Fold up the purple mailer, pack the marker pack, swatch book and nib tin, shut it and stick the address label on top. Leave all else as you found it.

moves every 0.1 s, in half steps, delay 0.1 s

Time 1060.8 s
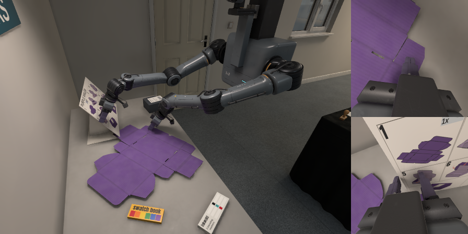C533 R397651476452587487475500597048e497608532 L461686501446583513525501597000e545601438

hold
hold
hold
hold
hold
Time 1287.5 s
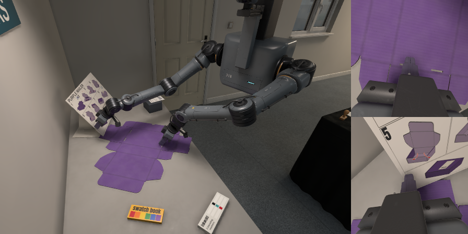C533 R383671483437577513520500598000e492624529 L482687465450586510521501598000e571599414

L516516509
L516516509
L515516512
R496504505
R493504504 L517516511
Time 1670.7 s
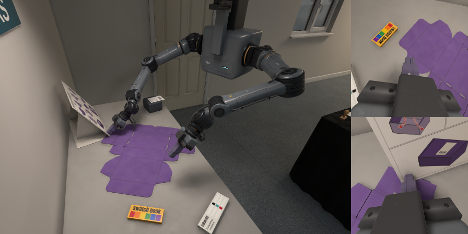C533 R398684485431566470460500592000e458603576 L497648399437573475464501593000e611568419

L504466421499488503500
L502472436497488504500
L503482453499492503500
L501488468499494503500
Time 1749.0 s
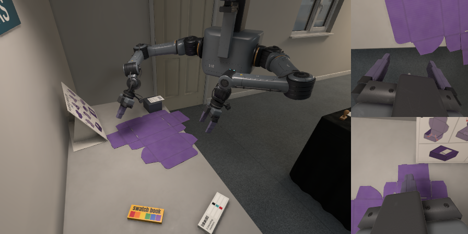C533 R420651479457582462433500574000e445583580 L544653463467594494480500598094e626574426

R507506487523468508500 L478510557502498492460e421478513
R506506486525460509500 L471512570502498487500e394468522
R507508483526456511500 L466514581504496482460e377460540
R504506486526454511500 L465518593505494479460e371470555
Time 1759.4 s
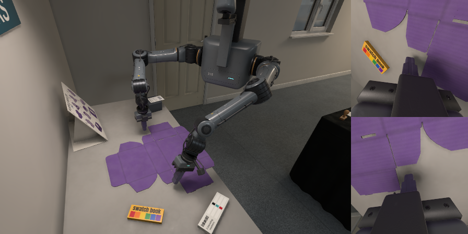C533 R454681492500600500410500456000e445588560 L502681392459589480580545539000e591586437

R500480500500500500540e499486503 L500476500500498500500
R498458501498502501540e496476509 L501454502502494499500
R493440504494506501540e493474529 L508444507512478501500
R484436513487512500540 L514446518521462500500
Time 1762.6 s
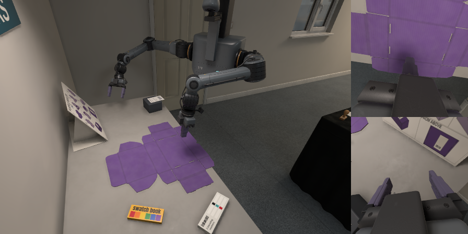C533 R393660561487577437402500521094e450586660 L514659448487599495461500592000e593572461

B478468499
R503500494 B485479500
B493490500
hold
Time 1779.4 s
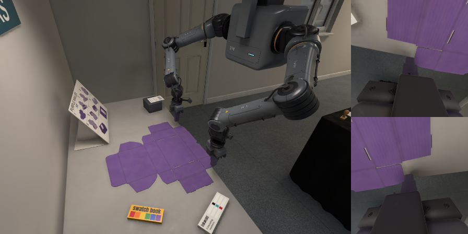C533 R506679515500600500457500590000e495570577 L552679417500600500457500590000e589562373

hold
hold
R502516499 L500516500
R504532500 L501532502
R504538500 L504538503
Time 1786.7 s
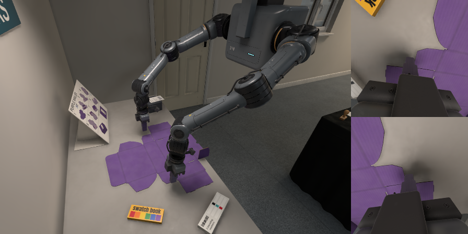C533 R455681490500600500458500591000e494570537 L500681393489599495457500590000e565564392

hold
R498512501 L498512501
R496524502 L496524502498500501500
R501528502 L499528503
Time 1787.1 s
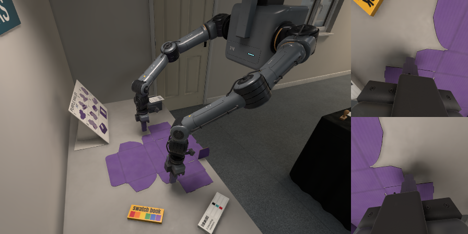C533 R454683491500600500458500591000e494571537 L500683393489599495457500590000e565565393

R501526502 L498524501
R500520500 L498522501
R500516500 L498516501
R504510491 L496510509
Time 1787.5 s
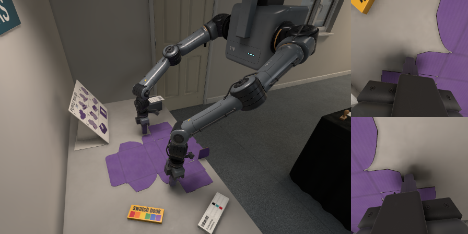C533 R454688491500600500458500591000e497575532 L500688394489599495457500590000e564570396

R509504482 L492504515
R508502480 L491500518
R507502487 L492500515
R505498488 L494496514
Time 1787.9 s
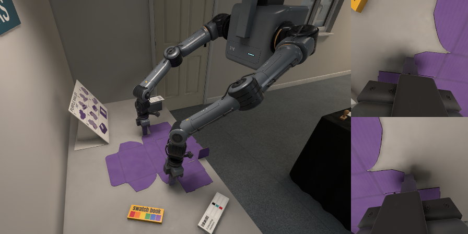C533 R455689489500600501458499591000e499576529 L499689395490599494457501590000e563571399

R505492488 L494490514
R507480487 L493478513
R507470487 L491470514
R507462483 L491464516
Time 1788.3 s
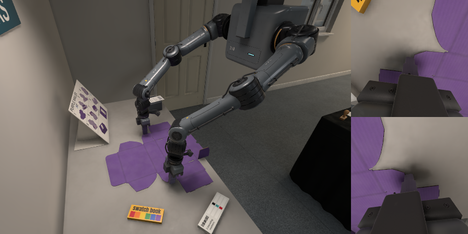C533 R455686488499600501458499591000e498575531 L499686396490599493457502590000e563569398

R506466486 L492466515
R500492500 L500492500
R495522516499500498500 L508522485
R494540519 L511538483
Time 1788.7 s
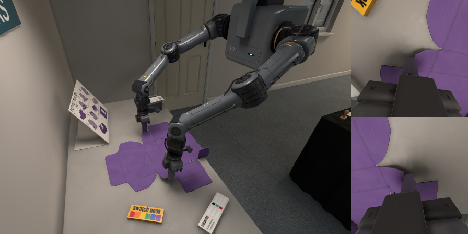C533 R455681487500600500458500591000e495571535 L498681397489599494458501591000e564566395

R496538509 L506538490501500502500e498520517
R501524497 L497524504
R506506486 L491506516
R506490486495500498500 L491490514505500502500
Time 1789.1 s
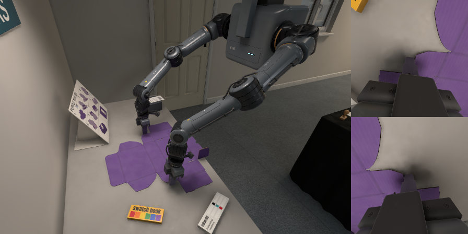C533 R455689489500600500458500591000e499576529 L499689396489599495458500591000e563570398

R506476486488500495500 L493476513512500505500
R508466480479500491500 L491466518521500509500
R511460474473500487500 L489460526527500513500
R517460464469500485500e481482553 L483460536531500515500
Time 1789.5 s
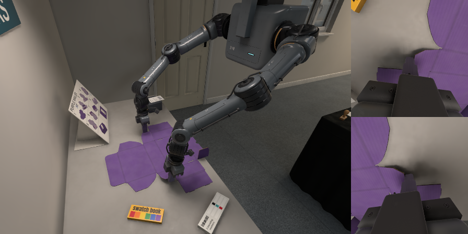C533 R456685487504600493458508590000e496574536 L498684397486599502457492590000e566568393

R521464455470500486500 L479464545531500515500
R527474448477500490500 L476476553524502512500
R526486450485500492500 L479486550515500508500
R525496448491500496500 L476496553e485504515
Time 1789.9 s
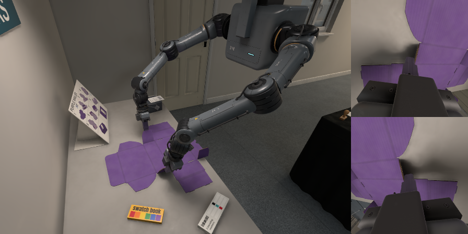C533 R460677478513595472460531586000e493571545 L493676407475594523460468586000e571566387

R523506449 L475506552503500501500e476506527
R523518454 L476516549e475514534
R520526457 L481524542
R518532466 L486532533
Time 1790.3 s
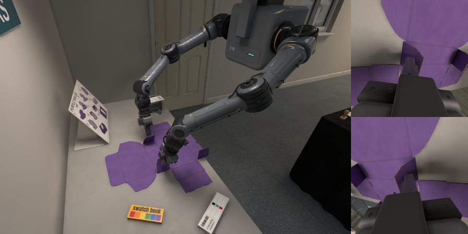C533 R465678468515594469461534585000e495574538 L489678417475593526460466585000e567568392

R513534473 L489536526
R509532482 L491534518
R505526488 L495528512
R502516495 L498516505
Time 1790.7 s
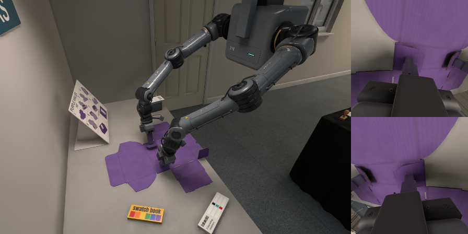C533 R468686461515594470461534585000e501578527 L486686423475593526460466585000e563574400

L501502502
R499488503 L502486499
R498470508 L505466493
R489454522 L510454477
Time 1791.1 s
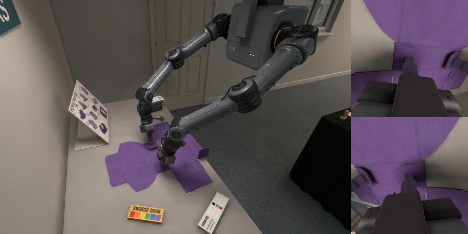C533 R468685462515594470460534585000e501578527 L486684423475593525460466585000e563574401

R482450534 L515452465
R480456543506500503500e472466549 L519458458494500497500e515460460
R481464546512500505500 L520462457488500495500e506458469
R488458533508500502500 L517460468491500496500
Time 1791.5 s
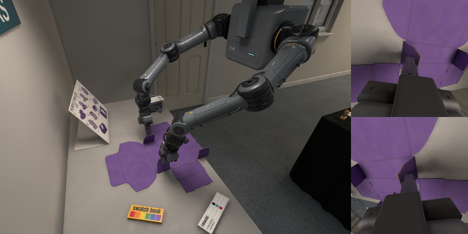C533 R464675469513595473460530586000e494572539 L490674415476594522460469586000e567567391

R501452522503496501540 L516456487496502497540
R520444521501482506540 L517446507498514501540
R536446529503468510540 L521442523496526505540
R550470530502456512540 L520462546494538506540
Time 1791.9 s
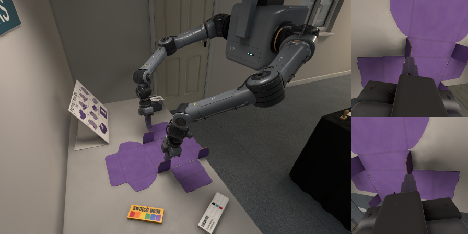C533 R466663475511597476451526583000e490566549 L494663413477595520466473590000e571559384

R559496525503448514540e494482531 L518490565494548506540
R562508524503446514540e496486518 L515502571493550508540e480488513
R558510519502444512540e498488513 L512504566493550508540e477488517
R554510521504446512540 L509504561494552510540e478494518
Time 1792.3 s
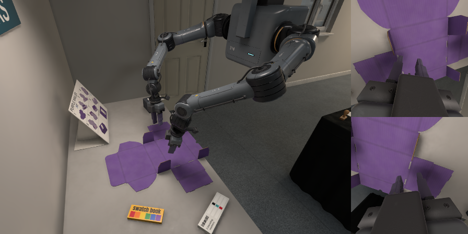C533 R479662481508598482420517558043e488561557 L497660427479595523501477597041e570554384

R551510520504446512540 L509508561494552510540e475496522
R551508519504444512529 L506510558494550510532e475496525
R553508519505446509500 L500514556494550510500e474500527
R555510518505446509500 L495520555495550512500e470502534
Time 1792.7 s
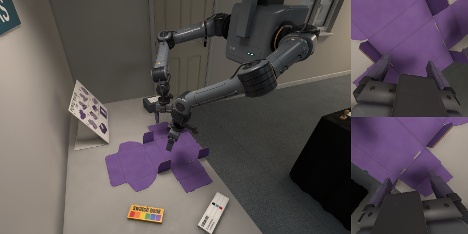C533 R490664485506599488402508519094e488559558 L499662440482595526541483590094e564553388

R551510520505448509500 L493522551495546512500
R531504511503470505500 L495514530497528506500
R509502504503490501500 L498506510
hold
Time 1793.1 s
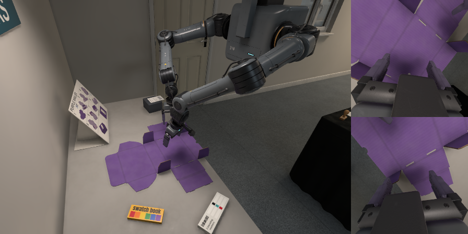C533 R499666489504600492401503490094e488559557 L498666449483595528564489576094e559554395

L499498498500500500500
R505500502500498500500 L500502504500504500500
R528504510502478504500 L493516524498522505500
R551508520505458504500 L486530546497540511500
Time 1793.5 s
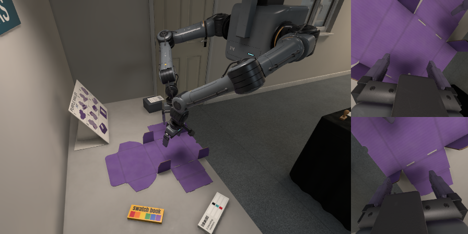C533 R500666489504600493401503486094e488558557 L498667450483594528567490573094e558554396

R561510525505458504500 L483538561495546512500
R554510521505466504500 L481540562497544511500
R542508516504480503500e501502488 L482536555498532508500
R528504510500494500500 L485530544498518505500
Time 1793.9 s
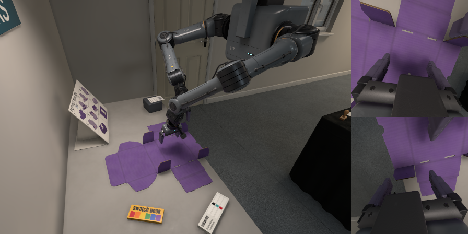C533 R512668494502600497409500459094e488560555 L494675463485594531588498548094e552559408

R514502504 L488522533499508503500
R504500503500500500500 L493514522e500522521
L498506510
R499500498
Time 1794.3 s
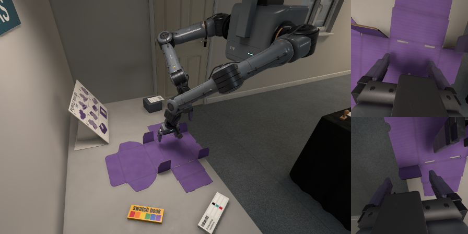C533 R515668495502600497409500458094e488560554 L492679469486594531591500542094e550564416

hold
hold
R500516500 L497516499
R500532500 L497532499
R501540502 L498538501
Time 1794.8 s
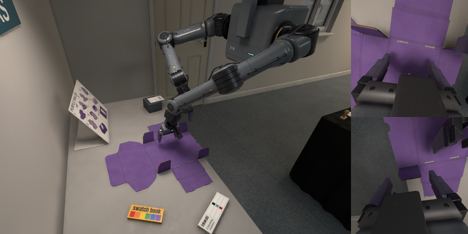C533 R515670494502600497409500458094e488561554 L491681469485594531590500543094e550566417

R498540501 L498538501
R496532500500498500500 L500532500
R496524500 L500522500
R486512494 L502524499
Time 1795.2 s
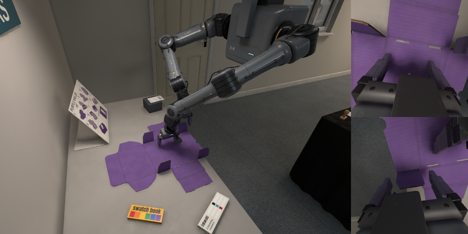C533 R515678495502600497410501457094e490565553 L491687469485594531590500543094e551571422

R477502490
R477494490
R501500502500500500500 L501500502
hold
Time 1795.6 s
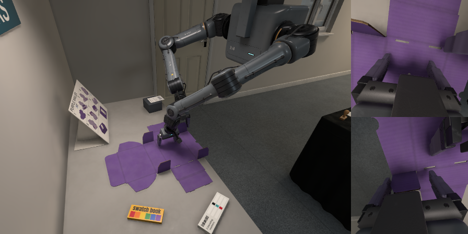C533 R511679493502600498410501457094e490566552 L491687469485594531590500543094e551571422

L502500504
hold
hold
hold
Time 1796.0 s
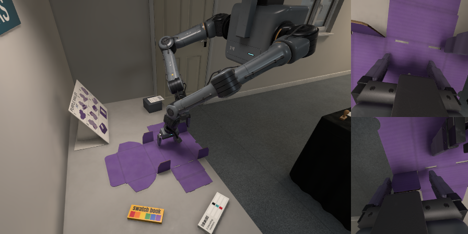C533 R512680494502600497410501457094e490566552 L491687469486594531590500543094e551571422

L502506499
R504500503498500501500 L502510499
L502514499
R501500502 L502518499
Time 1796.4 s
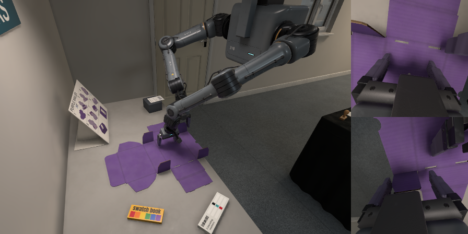C533 R513680494502600497410500457094e490566553 L491687469485594531590500543094e551571422

R494500497
R487500493
R486494494
R483488493
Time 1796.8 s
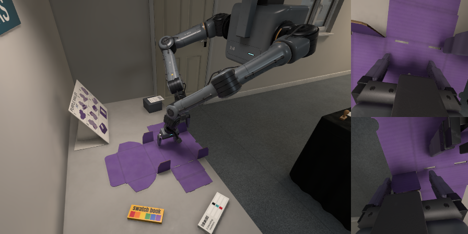C533 R511680493502600497410501457094e490566552 L491687469485594531590500543094e551571422

R479482491
R477478490499500503500 L503518501
R473476487
R469474485
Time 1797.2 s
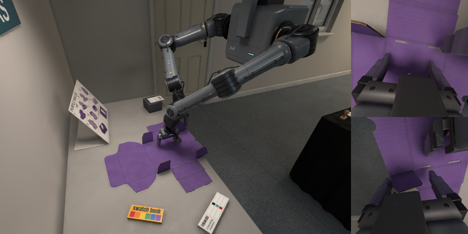C533 R508676492503600497410501456094e490564552 L490687469485594531590500543094e551571422

R464474483
R461478482499502503488
R459482483e495480487
R460486480497500504476
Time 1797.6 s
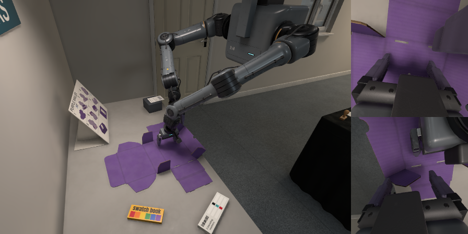C533 R502671489503600498410502457094e488561551 L490687469485594531590500543094e551571422

R461492482
R465498485496500500500
R471502488493500499500
R477504492
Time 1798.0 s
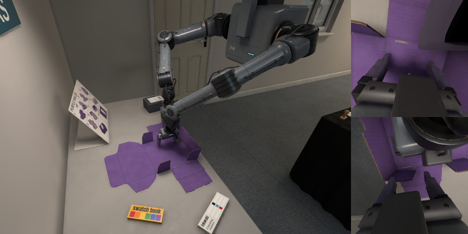C533 R494669485504600495410501456070e488558549 L490687469485594531590500543094e551571422

R484508495496500500500
R486510494 L505516502500502500466
R486510496 L505498502
R488512495 L505476502
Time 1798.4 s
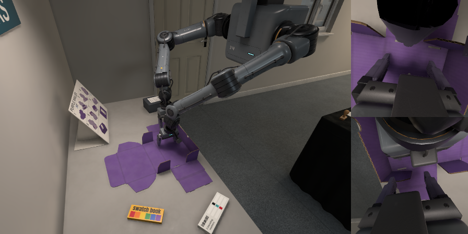C533 R491670483504600493410501456070e488559549 L490687469485594531590500543094e551571422

R491512496 L501446502
R495512498 L501426497500500500470
L513420500e496438454
R501510502 L531422504
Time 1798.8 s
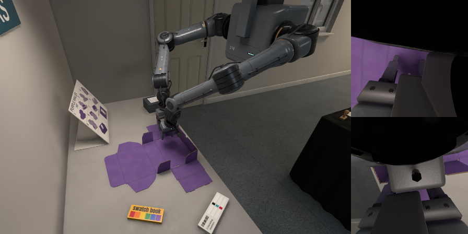C533 R489671482504600493410501456070e488560548 L491675469485594531590500543050e550564415

L559446509
R503508501 L582472513500500500490
L589496519e521496462
L580514519e518508475
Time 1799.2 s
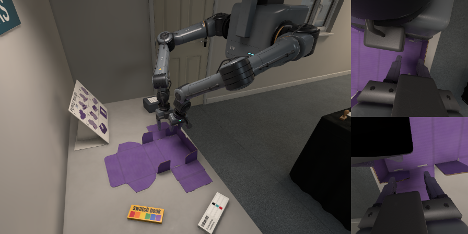C533 R489671482505600493410501456069e488560548 L505664472485594531590501543040e553555404

L550538517502500499500e510526497
L521556514e500538518
L504552512
R504508503498502501500 L499538507
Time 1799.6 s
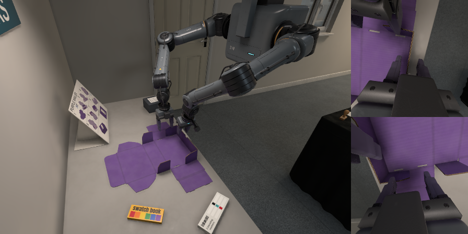C533 R489671482505600493410501456069e488560548 L514673475485594531590500543040e555560403

L499522503
L501508502
hold
L502500499500500500460
hold
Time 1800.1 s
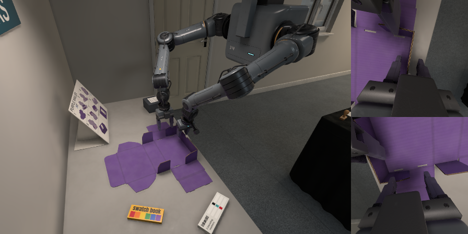C533 R489671482505600492410501457069e488560548 L514677476485594531590500543040e555564405

hold
hold
hold
hold
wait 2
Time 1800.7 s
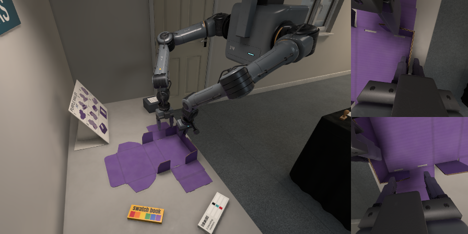C533 R489671482505600492410501457069e488560548 L514677476485594531590500543012e555564405

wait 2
L503502501
L502510504
L502516504
hold
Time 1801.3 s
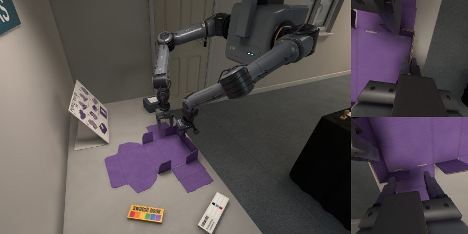C533 R489671482505600492410501457069e488560548 L513677476485594531590500543006e555564405

hold
R504490503499500503524 L506518506502500495500
R498472501 L508516507504498491500
R475470491501500502500 L508516507505500493500
